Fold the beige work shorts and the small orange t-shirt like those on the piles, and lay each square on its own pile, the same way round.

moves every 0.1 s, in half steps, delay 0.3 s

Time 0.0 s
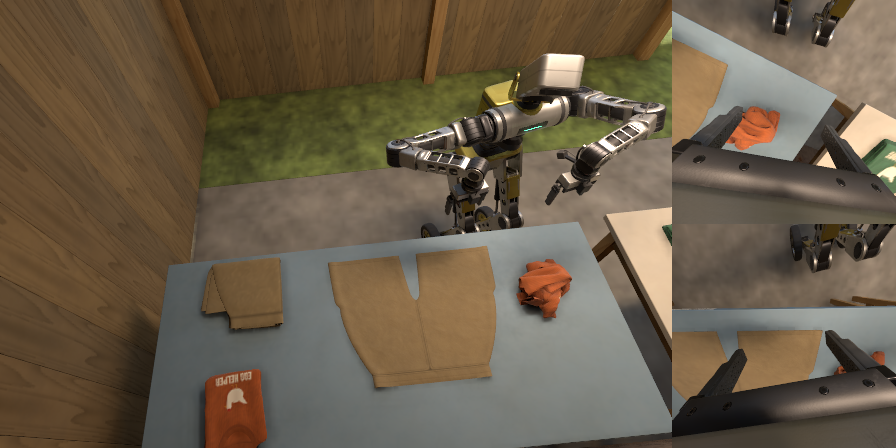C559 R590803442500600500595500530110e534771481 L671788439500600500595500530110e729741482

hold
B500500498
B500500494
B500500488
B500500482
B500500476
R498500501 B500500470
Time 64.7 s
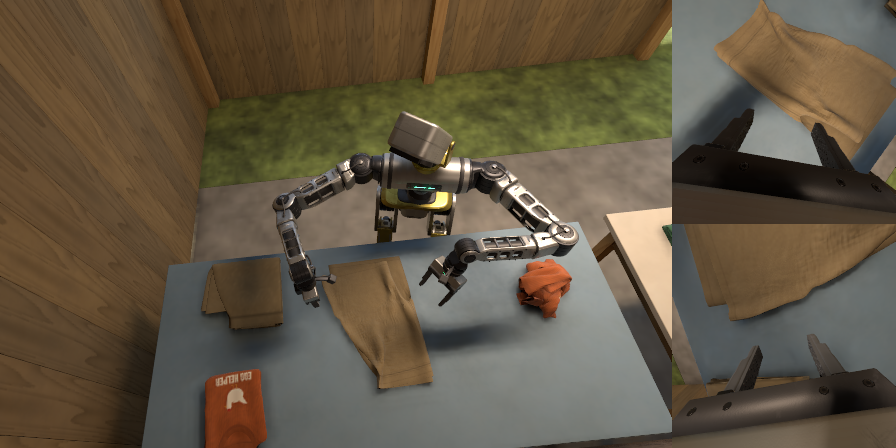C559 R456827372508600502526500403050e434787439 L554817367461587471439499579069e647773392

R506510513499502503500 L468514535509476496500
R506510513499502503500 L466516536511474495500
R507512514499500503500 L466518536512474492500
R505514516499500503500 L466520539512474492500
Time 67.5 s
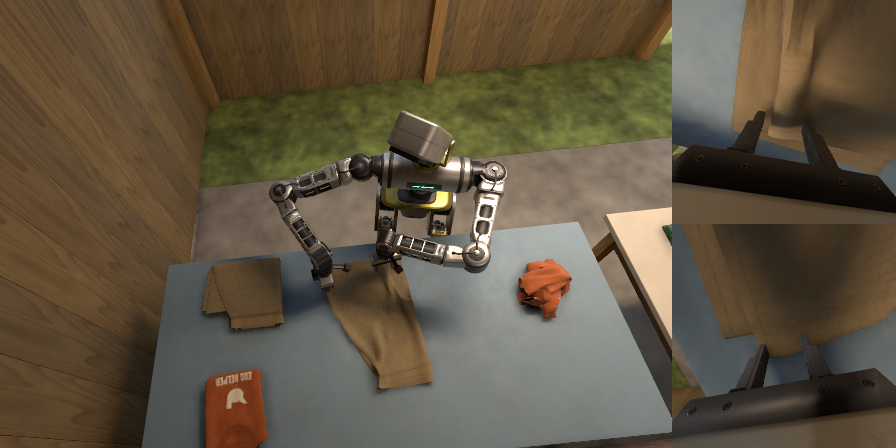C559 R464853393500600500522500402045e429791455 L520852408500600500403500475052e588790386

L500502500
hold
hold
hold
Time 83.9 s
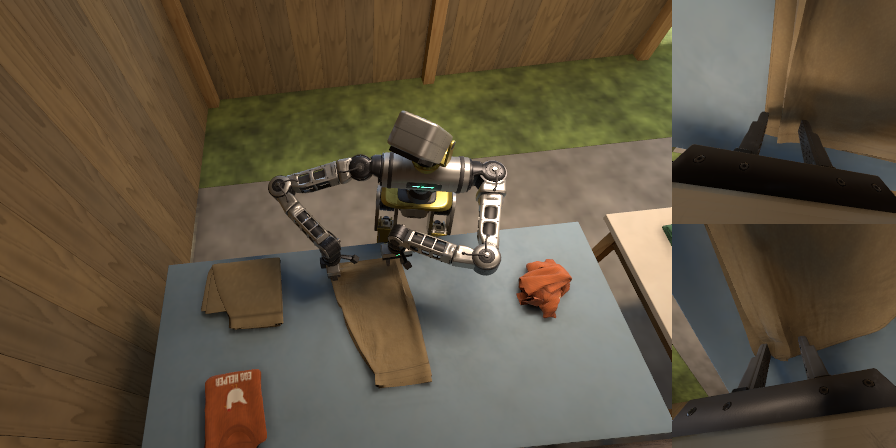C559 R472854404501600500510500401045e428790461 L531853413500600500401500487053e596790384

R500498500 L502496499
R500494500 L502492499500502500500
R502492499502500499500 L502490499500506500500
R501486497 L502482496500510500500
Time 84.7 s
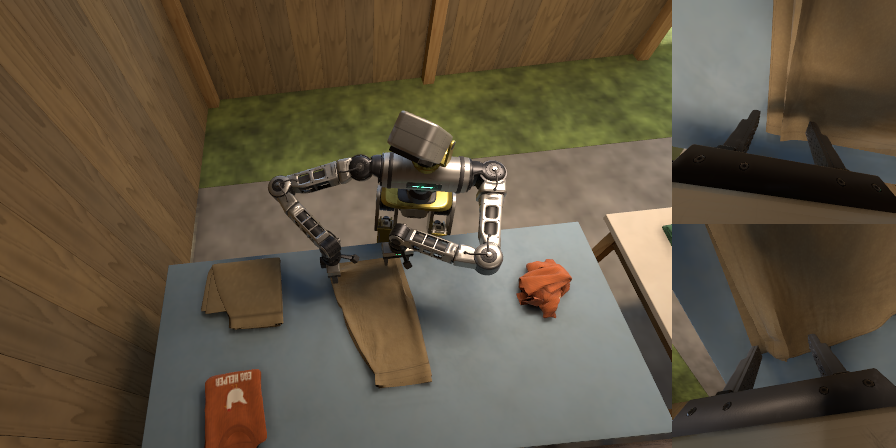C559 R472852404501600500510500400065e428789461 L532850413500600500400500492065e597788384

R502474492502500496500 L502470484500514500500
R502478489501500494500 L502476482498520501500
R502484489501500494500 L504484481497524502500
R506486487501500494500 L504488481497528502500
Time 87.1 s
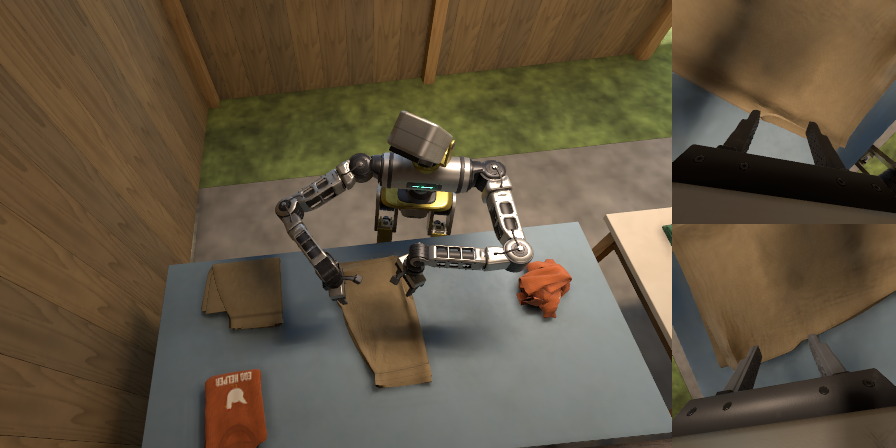C559 R482837377521598502509500400065e436793439 L535835381484599493459500591065e615778382

R510506475 L501510476498526504500
R510508475 L501512473498524501500
R509508477 L501512476498522501500
R507504486 L501506487499514503500
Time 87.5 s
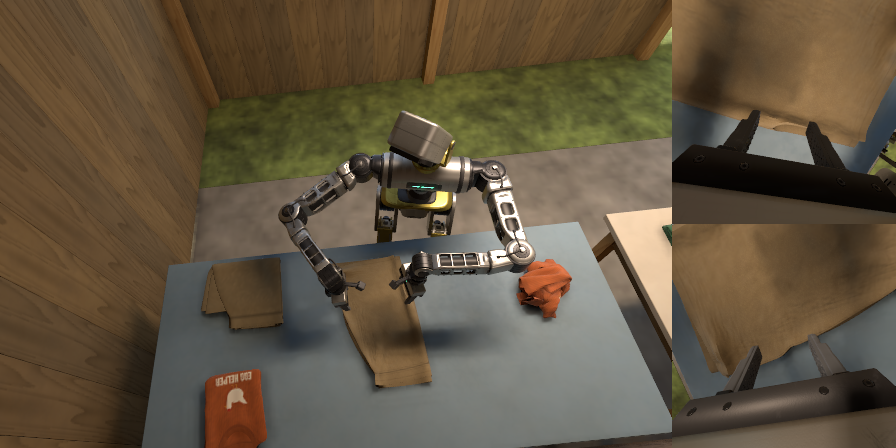C559 R484838371521598502509500400065e439794434 L535837375481598496478500598065e617780382

hold
L500500500
hold
hold
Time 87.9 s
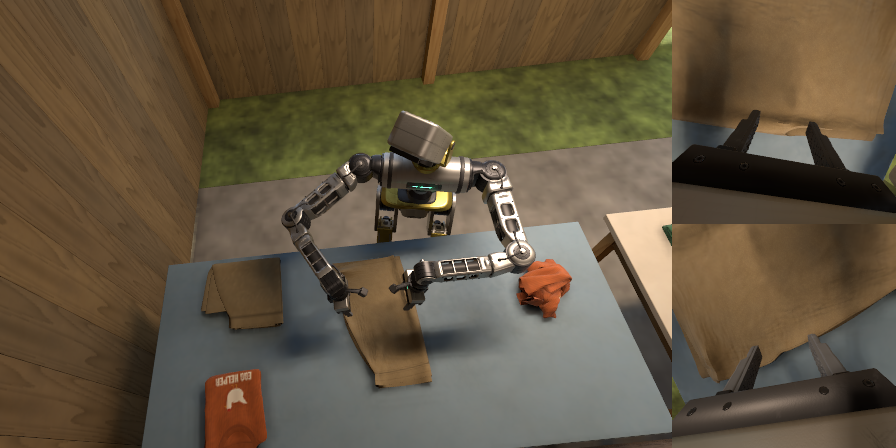C559 R486839367521598502509500400065e442795430 L535839371479598498491500600065e618782382

hold
R503508501 L500508500
R503518501 L500516500
R504526499 L501524502
R506530498 L501528502
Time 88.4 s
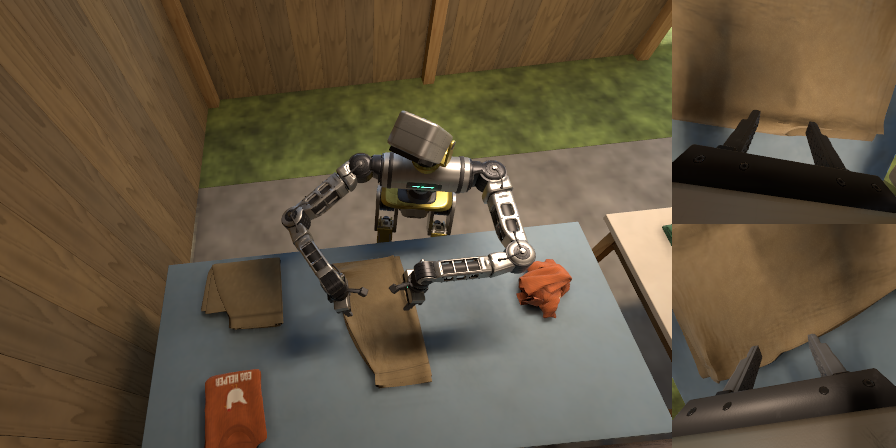C559 R486839367521598502509500400065e442795430 L535839371479598498491500600065e618782382

R506532498 L501532502
R506532498500502500500 L500532500499502498500
R506532498 L499530503
R506530498 L499528503
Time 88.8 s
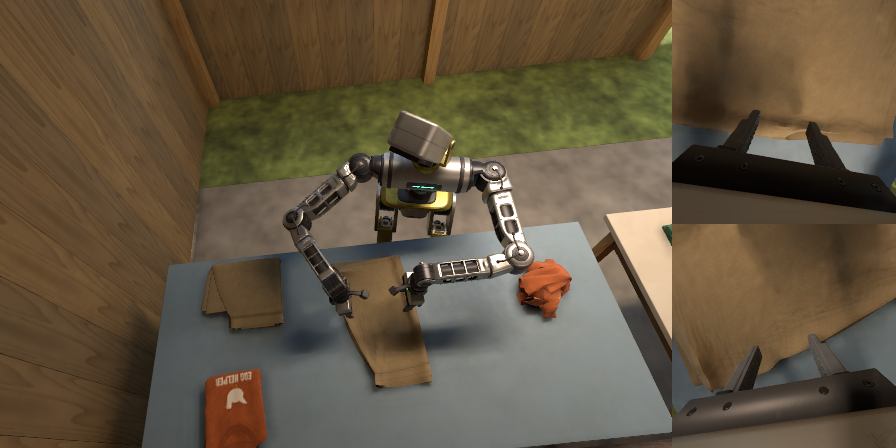C559 R487844367521598502509500400065e442797430 L535844372479598498491500600065e618785383

R507524500 L501526502
R506520501 L501520502
R502512499 L500510500
hold
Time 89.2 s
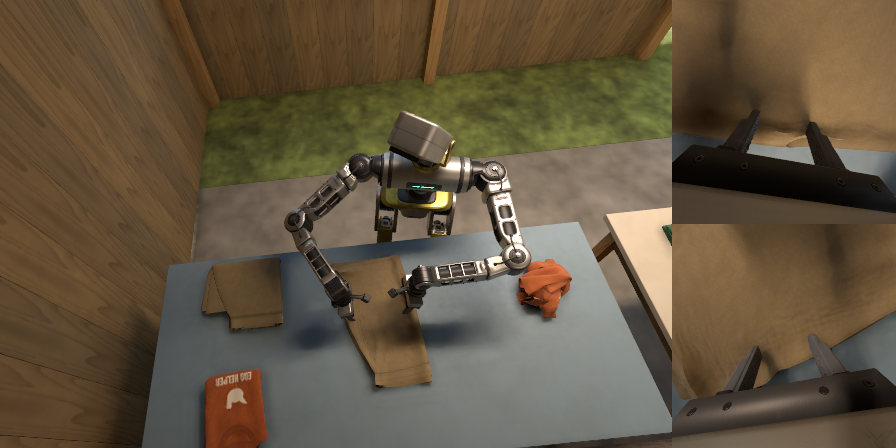C559 R488851367521598502508500400065e444800430 L535851372480598498492500600065e617788383

R500500500 L500502500
hold
hold
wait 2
R500504500 L500504500
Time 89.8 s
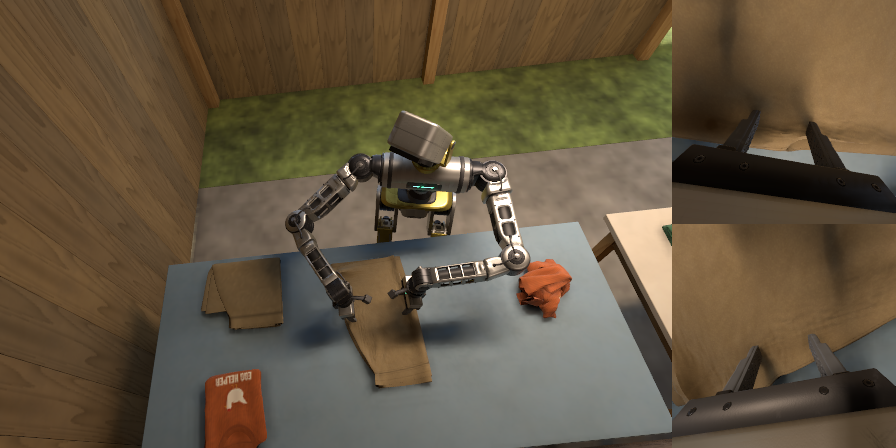C559 R489854367521598502508500400065e444801429 L535853372479598498492500600065e617789383

L500506500
R502504499
R503504501 L500502500
R501504502 L500504500
R500504500 L497506499
R500506500
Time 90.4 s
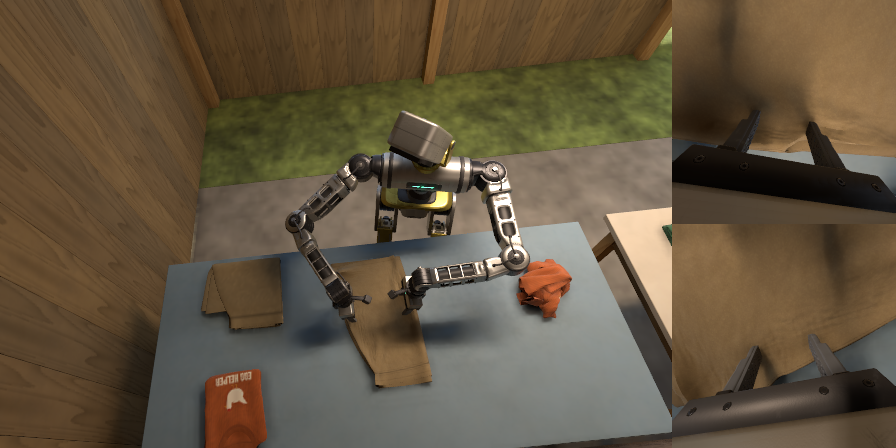C559 R489854367521598502508500400065e444801429 L535854372480598498492500600064e617790383

R501506502 L500504500
L500506500
hold
hold
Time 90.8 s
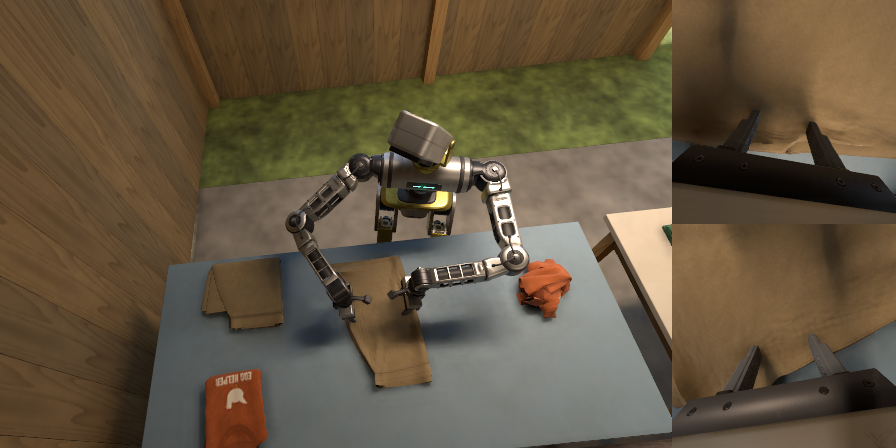C559 R489855367520598501508500400065e444801429 L535855372480598498492501600064e617790383

R500506500502500499490 L500506500502500499490
R501506502502500499490 L500506500502500499490
R501506502500500500490 L500506500500500500490
L500506500500500500495
R500506500500500500497
L500508500
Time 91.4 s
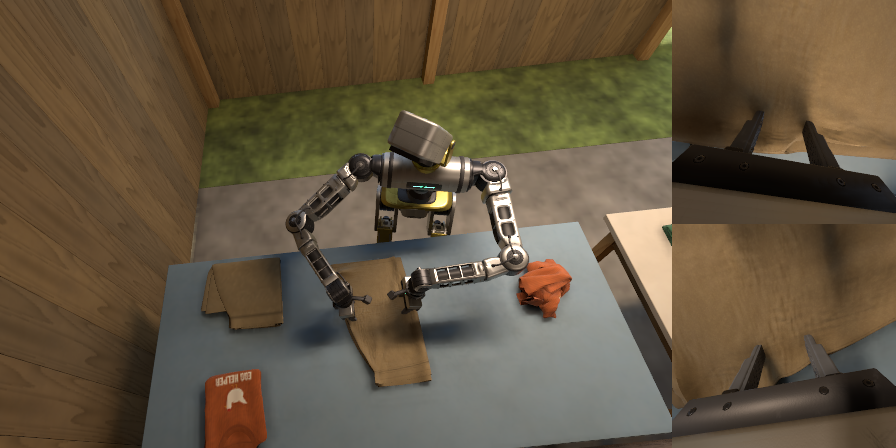C559 R489855367521598502508500400055e444802429 L535855372480598499492500600055e617790383

R500508500
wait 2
R500506500502500499490 L500508500500500500490
R500508500502500499490 L500508500500500500490
R500508500500500500496 L500508500500500500494
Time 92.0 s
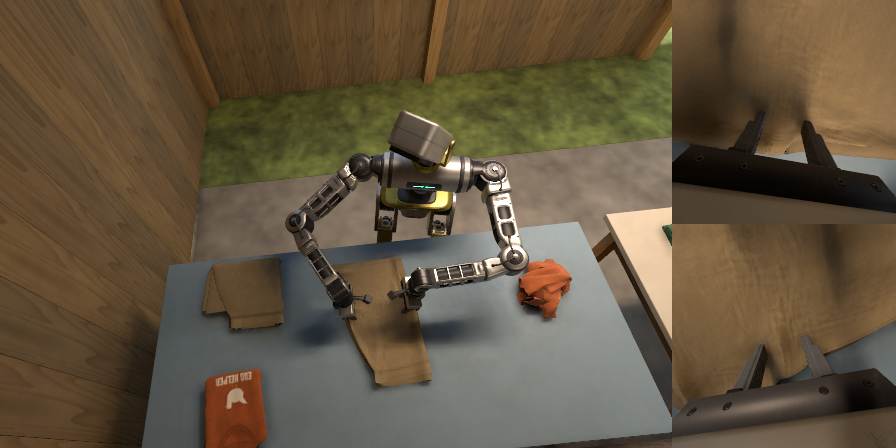C559 R489855367521598501508499400049e444802430 L535855372480598498492500600050e617790383

hold
hold
hold
hold
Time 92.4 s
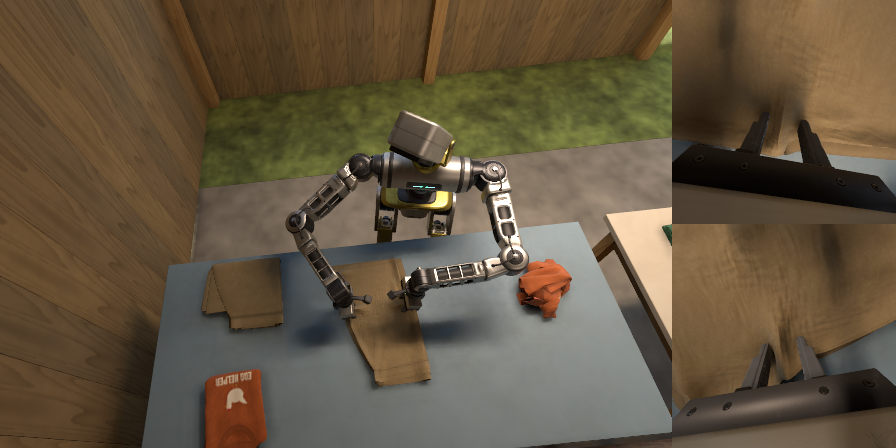C559 R490855367521598501508499400036e444802430 L535855372479598498492500600035e617790383

hold
R500506500502500499490 L500508500502498499490
R500506500502500499490 L500508500502498499490
R500508500501500502490 L500510500500500500490
hold
R498508501500500500497 L503508501500500500497
hold
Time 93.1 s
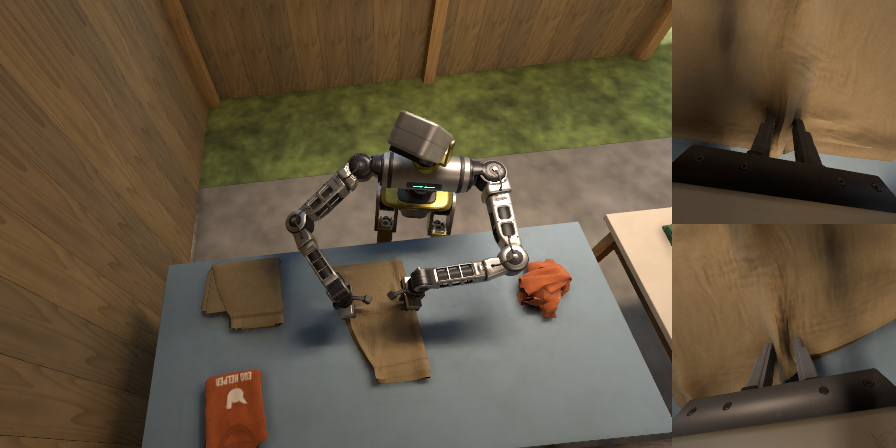C559 R490855367521598501508500400026e444802429 L535855372480598498492500600025e616790383

R499502498 L499502498
hold
R500502500 L500502500
hold
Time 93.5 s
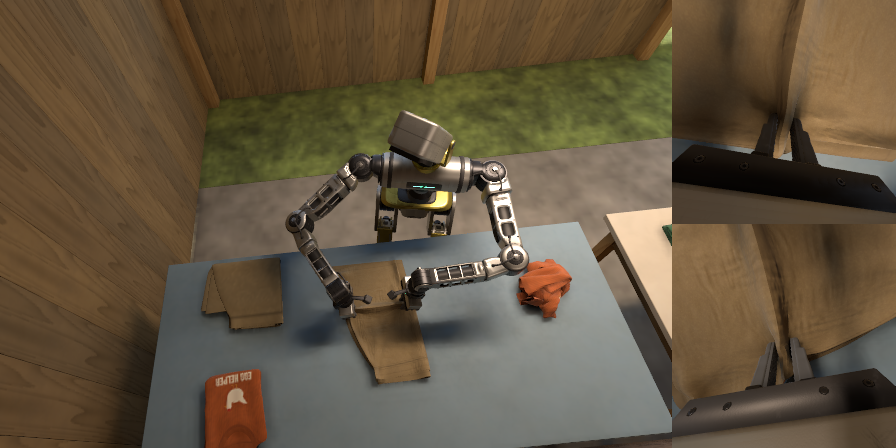C559 R490855366521598501508499400020e444802430 L535855372479598498492500600019e617790383

hold
R500502500500500500490 L500502500500500500490
R500504500500500500490 L500504500500500500490
R500506500500500500495 L498506501500500500492
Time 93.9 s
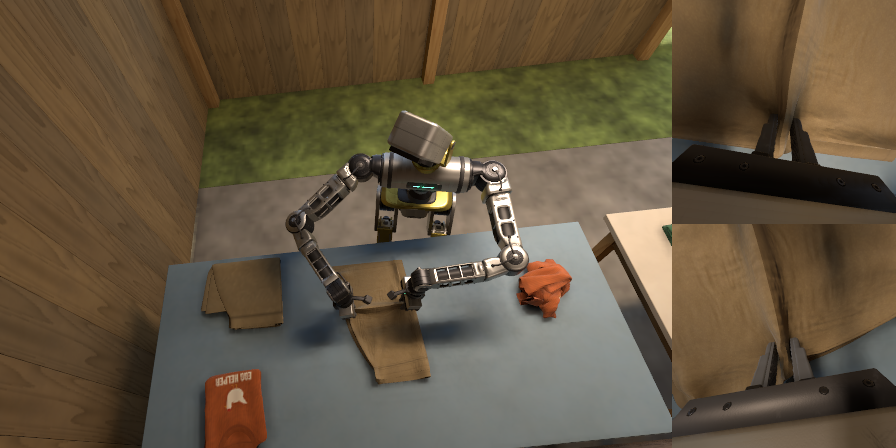C559 R490855366521598501508500400019e444802429 L535855372479598498492500600019e617790383

R500508500500500500495 L498508501500500500494
R500508500500500500495 L498508501500500500494
L500508500502500499494
L500508500502500499494
